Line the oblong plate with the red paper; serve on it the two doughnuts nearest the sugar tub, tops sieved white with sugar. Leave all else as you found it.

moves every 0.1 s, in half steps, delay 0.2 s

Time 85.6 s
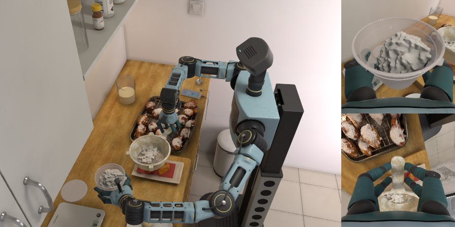C543 R497779520501600501581500441022t519480631i519519630m481522630r481477631e521735592 L441776439451541577584500554110t518563630i519436631m481441632r481559632e545756407

hold
hold
hold
hold
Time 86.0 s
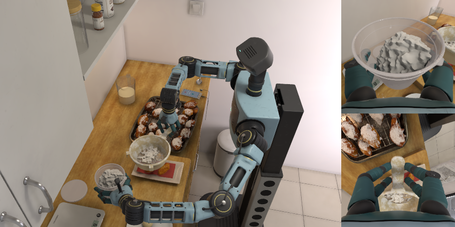C543 R497779520501600501581500441022t519480631i519519630m481522630r481477631e521735592 L441776439451541577584500554110t518563630i519436631m481441632r481559632e545756407

hold
hold
hold
hold
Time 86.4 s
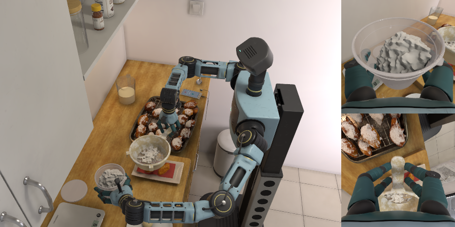C543 R497779520501600501581500441022t519480631i519519630m481522630r481477631e521735592 L441776439451541577584500554110t518563630i519436631m481441632r481559632e545756407

Rr500543474
hold
R503492502
R506412495e503434490
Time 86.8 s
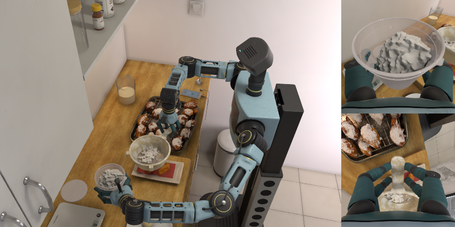C543 R497779520501600501581500441022t519480631i519519630m481522630r481477631e521735592 L441776439451541577584500554110t518563630i519436631m481441632r481559632e545756407

R511324486e513362470
R516414477e510396477
R522594472 L506494502502500501500
R518586484
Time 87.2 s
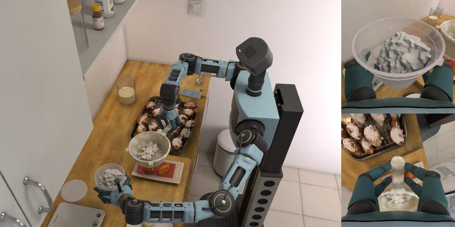C543 R497768520501600501581500441022t518480631i519519630m481522630r481477631e521726591 L440776439451541577584500554110t518563630i519436631m481441632r481559632e545756407

R510424497
R504422508
R508574509
R510576510
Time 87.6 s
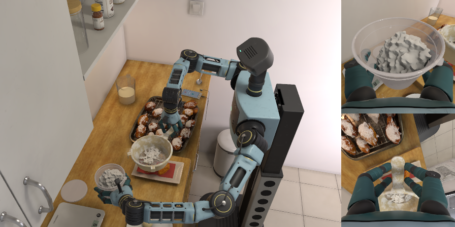C543 R499770516501600501581500441022t518480631i519519630m481522630r481477631e522722588 L440776439451541577584500554110t518563630i519436631m481441632r481559632e544757408

R503422510
R497422510t500525489i500462476m500459473
R503576510
R505576509
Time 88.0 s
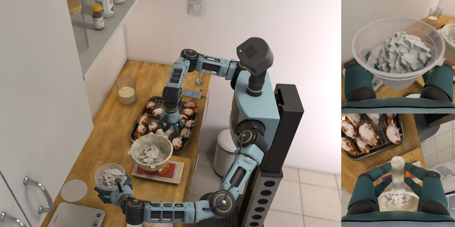C543 R499770517501600501581500441022t518480631i519519630m481522630r481477631e522722589 L441776439450541577584500554110t518563630i519436631m481441632r481559632e544757408

R500422510 L503496502
R497422508
R501574506499500502500
R504576505
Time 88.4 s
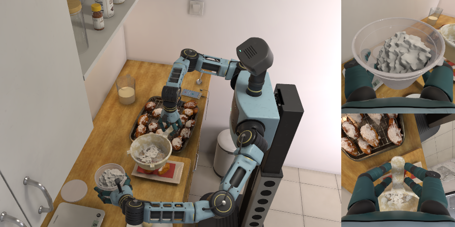C543 R498770518501600501581500441022t518480631i519519630m481522630r481477631e522722590 L440776439451541577584500554110t518563630i519436631m481441632r481559632e544757408

R497422508
R494422505
R499574502
R502574501
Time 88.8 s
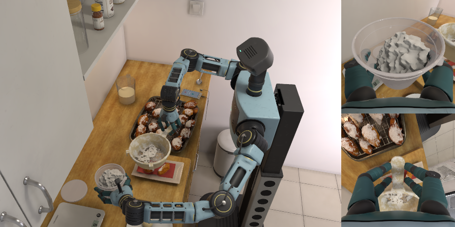C543 R497770519501600501581500441022t518480631i519519630m481522630r481477631e522722591 L440776439451541577584500554110t518563630i519436631m481441632r481559632e544757408

R498422503
R496422502
R501576498
R504576498
